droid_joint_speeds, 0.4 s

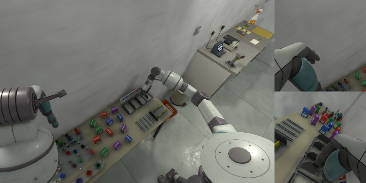R joints 79 42 -51 72 98 -85 -71, 779 -278 103, -1 0 -100, -4 100 0, 2, tips 22 46 153, 34 68 155, 9 69 154. L joints 118 52 -38 88 69 -115 23, 682 423 686, 0 0 -100, -100 0 0, 119, tips 21 14 152, 30 -130 154, 6 -130 154. Torso joints 492. Base. Camera 280 344 1197, 41 -42 -81, -63 -77 8

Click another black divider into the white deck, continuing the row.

[-0.01, -0.03, 0.00, -0.07, -0.01, 0.01, -0.05, 1.00, 0.000, 0.000, 0.000, 0.000, 0.000, 0.000, 0.000, 0.000, 0.000, 0.00, 0.00, 0.00, -0.01, 0.00, 0.01, -0.01, 0.00, 0.000, 0.000, 0.000, 0.000, 0.000, 0.000, 0.000, 0.000, 0.000, 0.000, 0.000, 0.000, 0.000]
